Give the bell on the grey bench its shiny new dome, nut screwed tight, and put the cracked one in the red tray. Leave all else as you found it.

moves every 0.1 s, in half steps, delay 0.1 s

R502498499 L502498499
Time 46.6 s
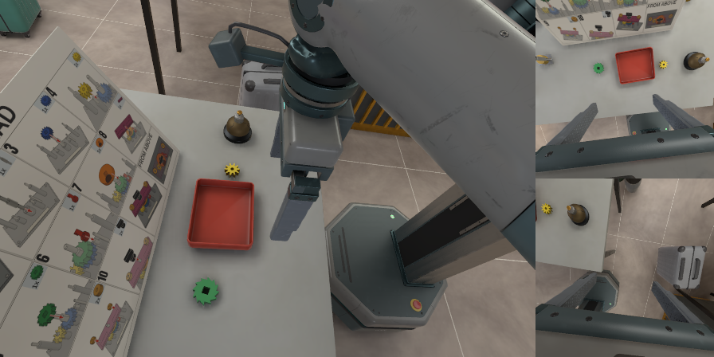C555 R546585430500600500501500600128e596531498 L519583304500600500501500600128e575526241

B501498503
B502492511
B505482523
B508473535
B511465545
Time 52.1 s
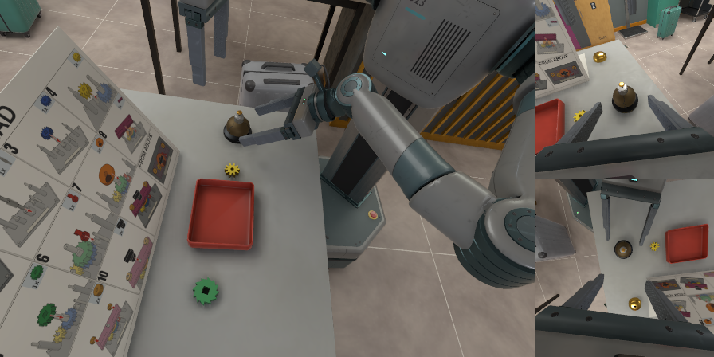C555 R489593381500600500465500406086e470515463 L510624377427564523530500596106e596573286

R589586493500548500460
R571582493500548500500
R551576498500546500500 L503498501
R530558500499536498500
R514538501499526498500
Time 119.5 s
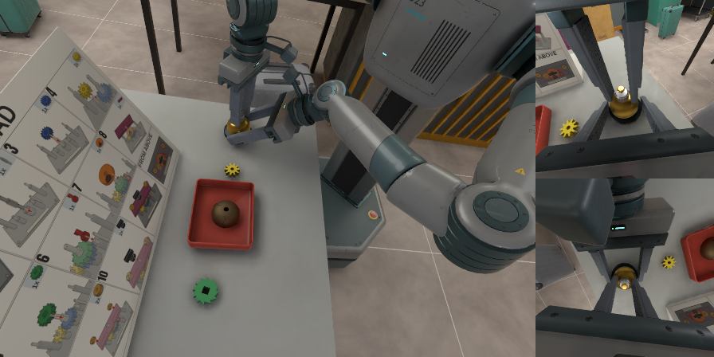C555 R503621380500600500468500405033e467526451 L501632380427565522529500596073e589573292

R503498501500354500500
R503500501500354500500e497514499
R503500501500354500500
R502498499500354500500
R503498501500354500500e497510499
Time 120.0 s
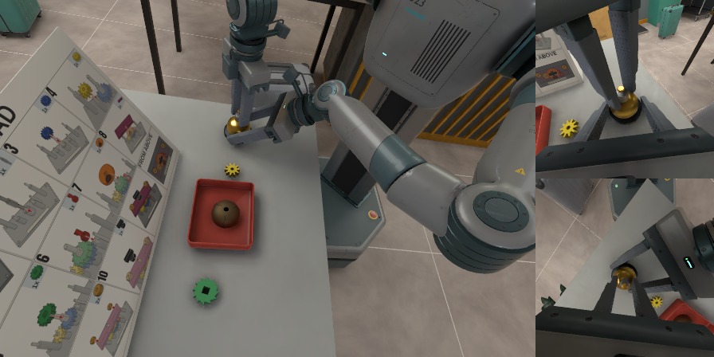C555 R503621380500600500566500425033e466528451 L501632380427565522529500596073e589573292

R503498501500354500500
R504498500500354500500
R504498500500354500500e498512496
R502498499500354500500
R502498499500354500500e499506498
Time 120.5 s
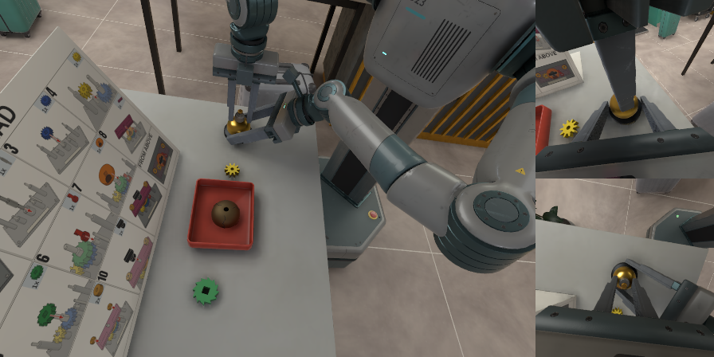C555 R503621379500600500598500519033e466530452 L501632380427565522529500596073e589573292

R503498501500354500500
R503498501500352500500
R503498501500352500500e499510498
R503498501500354500500
R502498499501354502500
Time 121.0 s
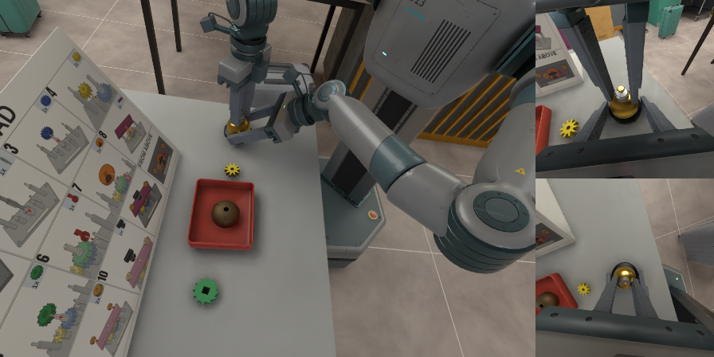C555 R503621380500600500542500591033e465532452 L501632380427565522529500596073e589573292

R503498501501354502500e498508496
R503498501501354502500
R503498501502354499500
R503498501502354499500e500506496
R502498499502354499500
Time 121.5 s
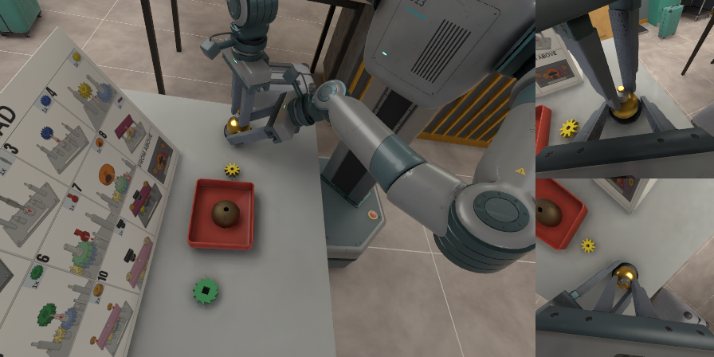C555 R503621380500600500443500582033e465533452 L501632380427565522529500596073e589573292

R502498499500354500500
R503498501500354500500e499508498
R503498501500354500500
R503498501500360500500
R502498499500400500500
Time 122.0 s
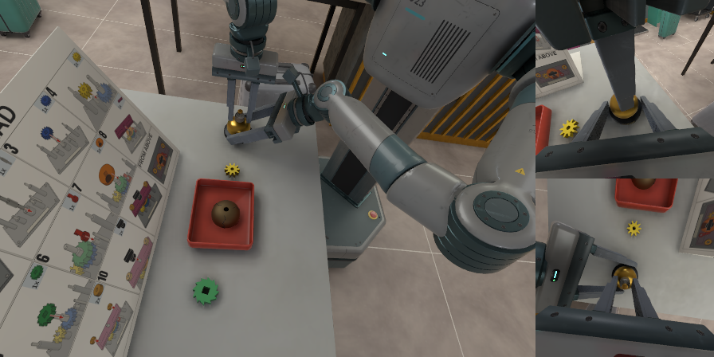C555 R503621380500600500400500492033e465534452 L501632380427565522529500596073e589573292

R503498501500444500500e502498495
hold
R504496500500496500467
R503498501
hold
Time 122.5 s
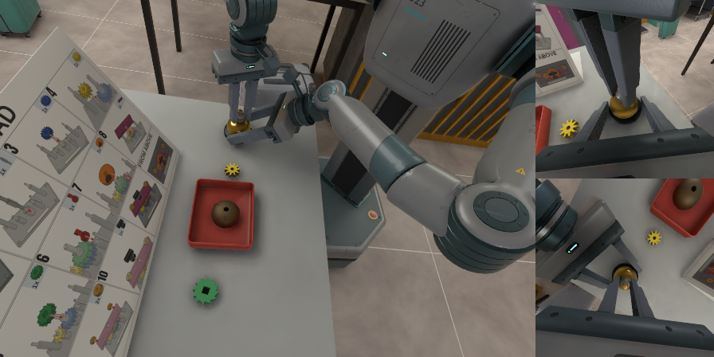C555 R503621380500600500409500459022e465534452 L501632380427565522529500596073e589573292

hold
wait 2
R503498501501508502500
R503498501501546502500
R503498501499590503500
R503498501498626501500e501500497
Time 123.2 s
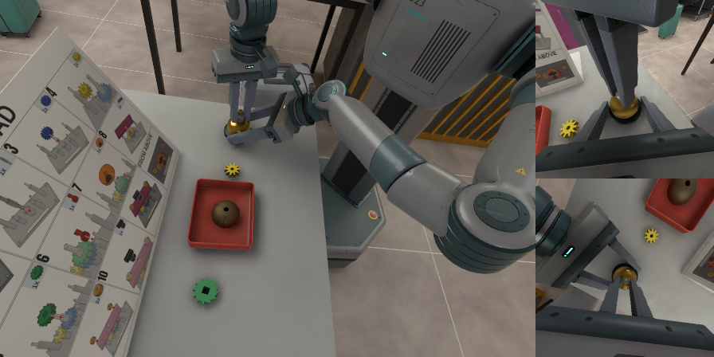C555 R503621380500600500402500479022e465535452 L501632380427565523529500596073e589573292

R503498501498640501500
R503498501500644500500e502494495
R504498500500646500500
R504498500500646500500e503488494
R504498500500646500500
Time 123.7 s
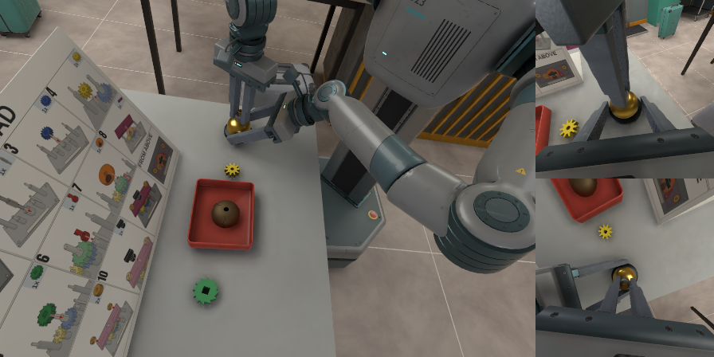C555 R503621380500600500431500572022e465533452 L501632380427565523529500596073e589573292

R504498500500646500500
R504498500500646500500e502494495
R504498500500646500500
R504498500500646500500
R506498499500646500500e502492495
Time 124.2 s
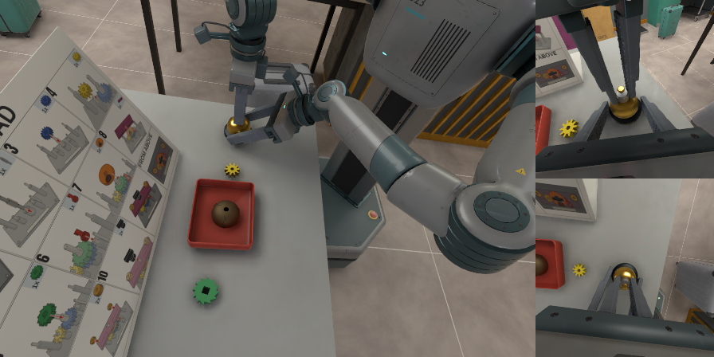C555 R503621380500600500527500596022e465532452 L501632380427565523529500596073e590573291

R506498499500646500500
R505498497500646500500
R505498497500646500500e502492495
R504500498498646501500
R504500498498646501500e503490496
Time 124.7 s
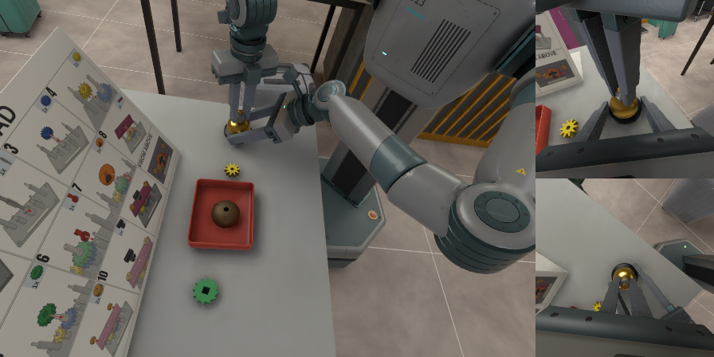C555 R503621380500600500597500525022e466530452 L501632380427565523529499596073e590573291

R504498498498646501500
R504498498500646500500e503490494
R504498498500648500500
R503498496500648500500
R503498496499646503500e502490492
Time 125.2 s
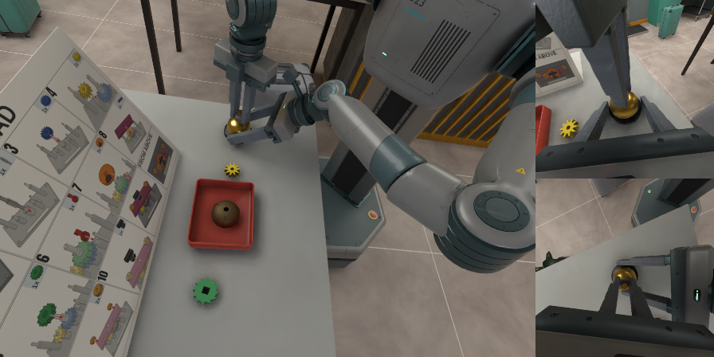C555 R503621380500600500577500436022e466528451 L501632380427565522529500596073e589573292

R503498496499646503500
R504498498499646503500e504486491
R502498499500646500500
R502498499500646500500e503488494
R502498499500638500500
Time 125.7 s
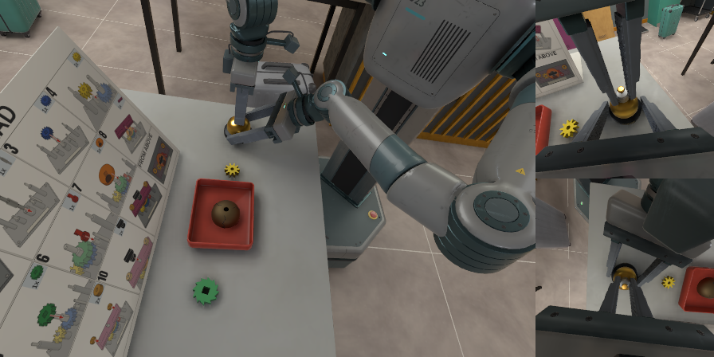C555 R503621380500600500484500401022e467526451 L501632380427565522529500596073e589573292

R502498499501600502500
R502498499501556502500
hold
hold
R502498499500500500500
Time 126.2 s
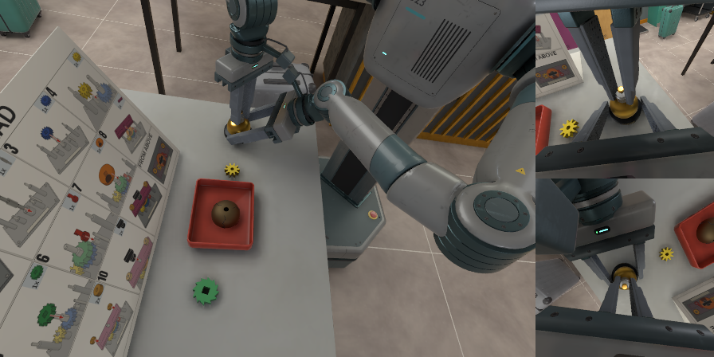C555 R503621380500600500435500424022e467525450 L501632380427565522529500596073e589573292

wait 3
R503498501500454500511
R503498501500408500500e499506498
R503498501500372500500
R503500501500360500500e499506498
R503498501500356500500
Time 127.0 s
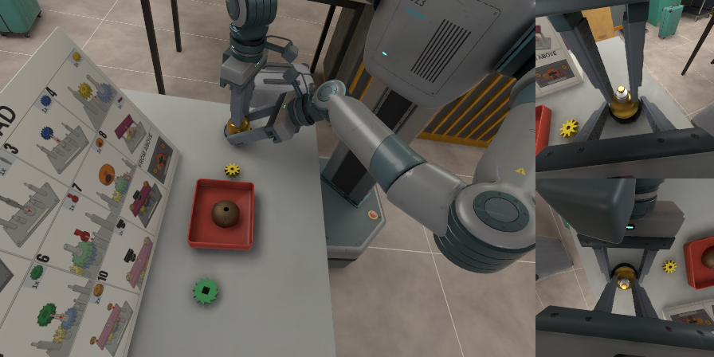C555 R503621380500600500469500405033e467526450 L501632380427565522529500596073e589573292

R503498501500354500500
R504498500500352500500e497514499
R504498500500352500500
R503498501500354500500e499508498
R503498501500354500500
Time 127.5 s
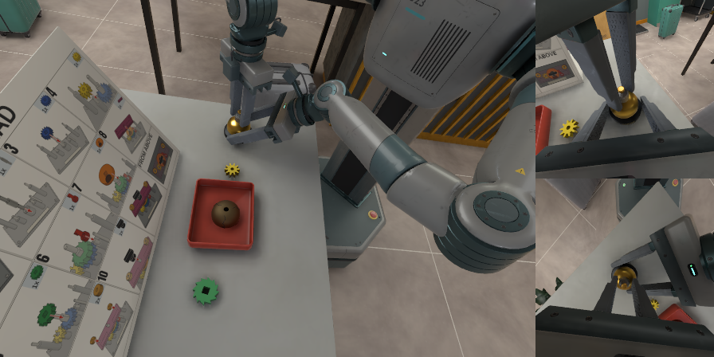C555 R503621380500600500566500425033e466528451 L501632380427565522529500596073e589573292

R502498499500354500500
R503498501500354500500e497514499
R502498499500354500500
R503498501500354500500e499506498
R503498501500354500500
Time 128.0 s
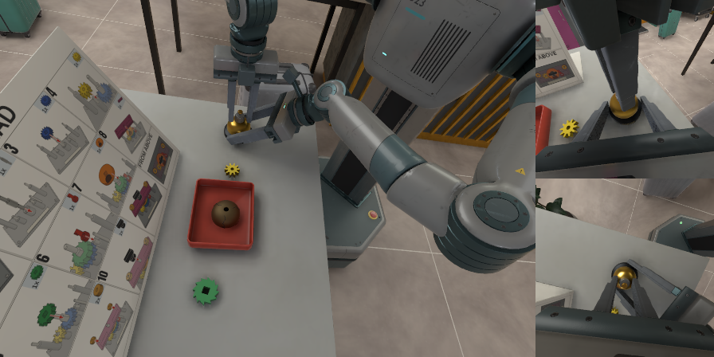C555 R503621380500600500596500530033e466531452 L501632380427565522529500596073e589573292

R503498501500354500500
R503498501500354500500e500510496
R502498499501354502500
R502498499501354502500
R502498499500352500500e500506496
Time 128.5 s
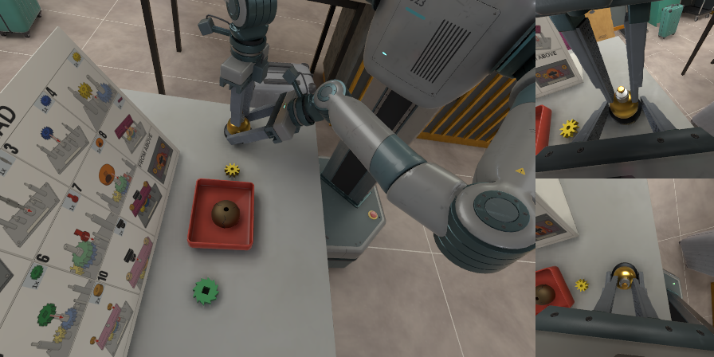C555 R503621380500600500532500595033e465532452 L501632380427565522529500596073e589573292

R503498501502352499500
R503498501502354499500
R503498501500354500500e500508496
R503498501500354500500
R503498501500354500500
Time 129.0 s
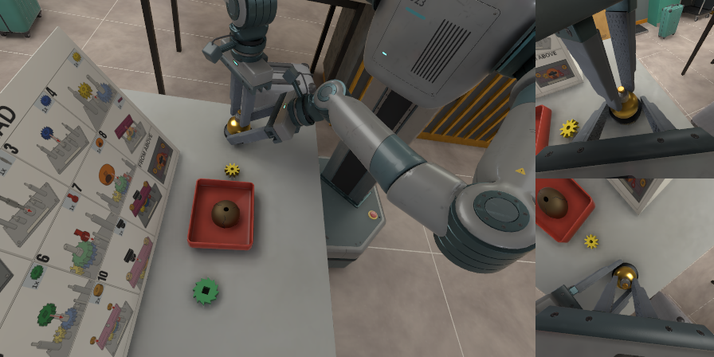C555 R503621380500600500434500575033e465533452 L501632380427565522529500596073e589573292

R503498501500354500500e500508496
R502498499500354500500
R502498499500360500500
R503498501500400500500
R503498501501444502500
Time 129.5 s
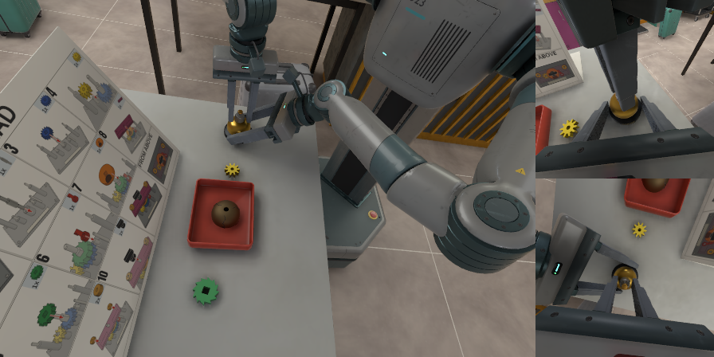C555 R503621379500600500404500473033e464535452 L501632380427565522529500596073e589573292

hold
R504498498500496500467
hold
hold
hold
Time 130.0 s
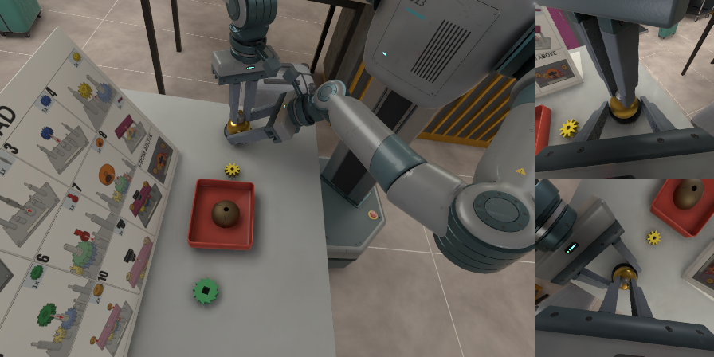C555 R503621379500600500409500458022e464536452 L501632380427565522529500596073e589573292

hold
R503498501
R503498501500508500500
R503498501498546501500e503494496
R503498501498590501500
R503498501498626501500e503490496
R503498501500640500500
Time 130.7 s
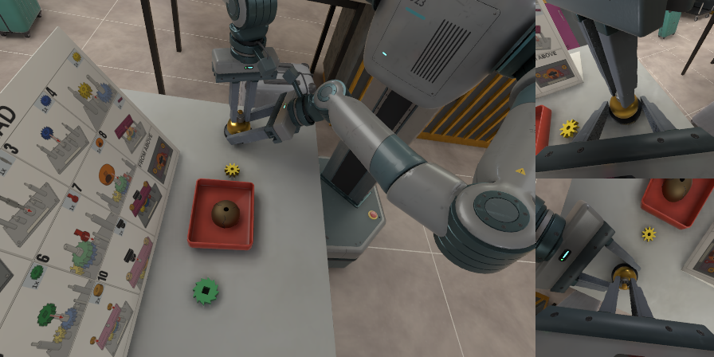C555 R503621379500600500402500478022e465535452 L501632380427565523529500596073e589573292

R503498501500644500500
R504498500500646500500e502494495
R504498500500646500500
R504498500500646500500e503490494
R504498500500646500500
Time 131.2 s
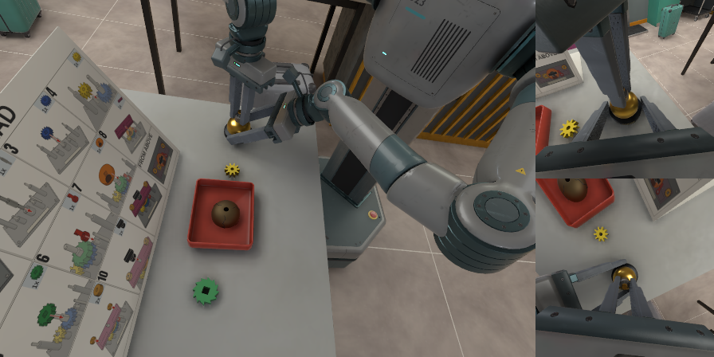C555 R503621380500600500430500572022e465534452 L501632380427565523529500596073e589573292

R504498500500646500500
R504498500500646500500e502494495
R504500500500646500500
R506500499500646500500e502490495
R506500499500640500500
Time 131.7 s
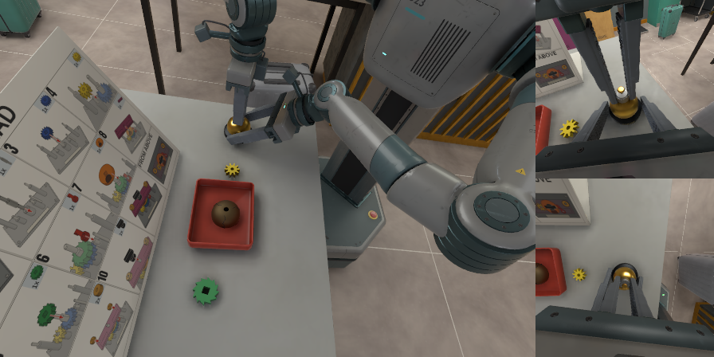C555 R503621380500600500527500596022e465532452 L501632380427565523529500596073e590573291

R505500497500600500500
R505498497500556500500
hold
hold
hold
